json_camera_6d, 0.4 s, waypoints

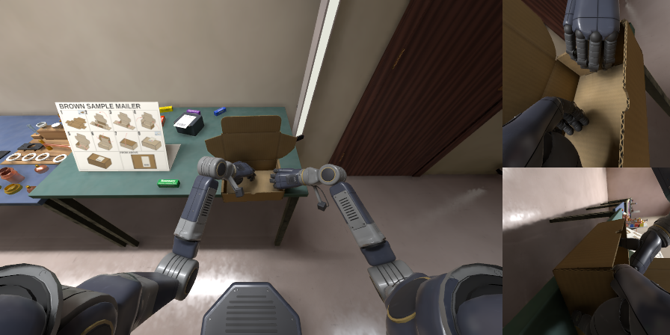R 118 59 714, -12 1 99, -98 15 -12, 3, tips 22 38 123, 26 56 125, 4 55 124, -12 54 120, -27 54 109. L -33 68 718, -6 55 84, -78 50 -38, 64, tips 14 -7 124, 20 -86 124, 4 -85 125, -13 -86 122, -28 -88 109. Base. Head 0 49. Camera 1382, 0 -66 -75
{"right": {"position": [0.118, 0.059, 0.714], "rotation": [0.154, 0.988, 0.011, -0.980, 0.154, -0.124], "gripper": 0.003, "thumb": [0.022, 0.038, 0.123], "index": [0.026, 0.056, 0.125], "middle": [0.004, 0.055, 0.124], "ring": [-0.012, 0.054, 0.120], "little": [-0.027, 0.054, 0.109]}, "left": {"position": [-0.033, 0.068, 0.718], "rotation": [0.627, 0.673, -0.392, -0.777, 0.499, -0.385], "gripper": 0.064, "thumb": [0.014, -0.007, 0.124], "index": [0.020, -0.086, 0.124], "middle": [0.004, -0.085, 0.125], "ring": [-0.013, -0.086, 0.122], "little": [-0.028, -0.088, 0.109]}, "base": [0.000, 0.000, 0.000], "head": [-0.001, 0.850]}

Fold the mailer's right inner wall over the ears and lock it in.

{"right": {"position": [0.120, 0.062, 0.724], "rotation": [0.163, 0.985, 0.059, -0.975, 0.170, -0.144], "gripper": 0.002, "thumb": [0.022, 0.036, 0.123], "index": [0.025, 0.057, 0.125], "middle": [0.004, 0.056, 0.124], "ring": [-0.012, 0.055, 0.120], "little": [-0.027, 0.055, 0.109]}, "left": {"position": [-0.035, 0.079, 0.728], "rotation": [0.621, 0.673, -0.402, -0.780, 0.482, -0.398], "gripper": 0.062, "thumb": [0.015, -0.009, 0.125], "index": [0.021, -0.085, 0.125], "middle": [0.004, -0.085, 0.125], "ring": [-0.013, -0.086, 0.122], "little": [-0.028, -0.088, 0.109]}, "base": [0.000, 0.000, 0.000], "head": [-0.003, 0.849]}
